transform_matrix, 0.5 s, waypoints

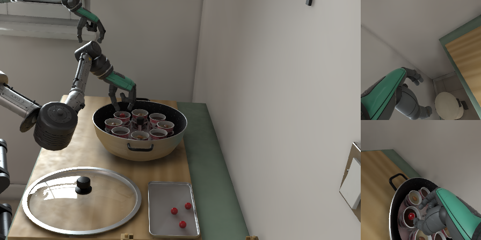R 519 -93 132, 7 -1 -100, 99 -11 7, 12, tips 15 28 124, 15 66 126, 7 43 73, -10 41 65, -21 39 59. L 505 416 214, 0 0 -100, -100 1 0, 62, tips 15 -8 125, 24 -86 126, 7 -85 125, -10 -41 66, -21 -39 59. Base. Camera 147 -1441 744, 36 83 -42, 93 -35 9
right matrix: 0.109 0.992 0.066 0.519 0.994 -0.109 -0.009 -0.093 -0.002 0.066 -0.998 0.132; gripper: 0.012; thumb: 0.015 0.028 0.124; index: 0.015 0.066 0.126; middle: 0.007 0.043 0.073; ring: -0.010 0.041 0.065; little: -0.021 0.039 0.059
left matrix: -0.007 -1.000 -0.001 0.505 -1.000 0.007 0.000 0.416 0.000 0.001 -1.000 0.214; gripper: 0.062; thumb: 0.015 -0.008 0.125; index: 0.024 -0.086 0.126; middle: 0.007 -0.085 0.125; ring: -0.010 -0.041 0.066; little: -0.021 -0.039 0.059
base: 0.000 0.000 0.000

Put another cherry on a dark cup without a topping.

right matrix: 0.125 0.990 0.067 0.536 0.992 -0.125 -0.010 -0.195 -0.002 0.067 -0.998 0.158; gripper: 0.016; thumb: 0.015 0.025 0.124; index: 0.015 0.069 0.126; middle: 0.007 0.043 0.074; ring: -0.010 0.040 0.066
left matrix: -0.007 -1.000 -0.001 0.504 -1.000 0.007 0.000 0.415 0.000 0.001 -1.000 0.215; thumb: 0.015 -0.009 0.125; middle: 0.007 -0.084 0.126; ring: -0.010 -0.041 0.065; little: -0.022 -0.039 0.059
